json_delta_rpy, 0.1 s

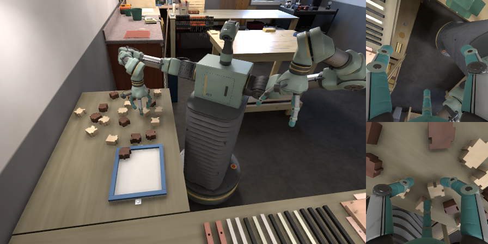R 340 -347 75, 1 0 -100, -80 -60 -1, 62, tips 0 -39 147, 34 20 147, -34 20 147. L 317 310 291, 0 0 -100, 0 -100 0, 142, tips 0 82 147, 71 -41 147, -71 -41 147. Base. Camera 1005 231 703, -69 -33 -64, -45 89 3

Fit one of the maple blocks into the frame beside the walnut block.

{"right": {"position": {"x": -7.4, "y": -2.8, "z": -4.9}, "rotation": {"roll": -0.1, "pitch": -0.1, "yaw": 2.6}}}
